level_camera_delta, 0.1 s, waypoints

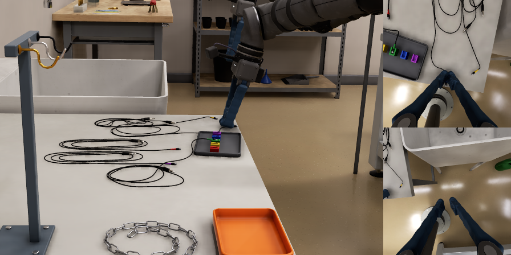R 121 282 1646, -17 98 -2, -11 0 99, 15. L 96 396 1364, -26 96 -2, -7 0 100, 0. Camera 1231, 1 29 96, 100 -2 0

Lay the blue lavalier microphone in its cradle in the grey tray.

R500500499 L524504501500501499500
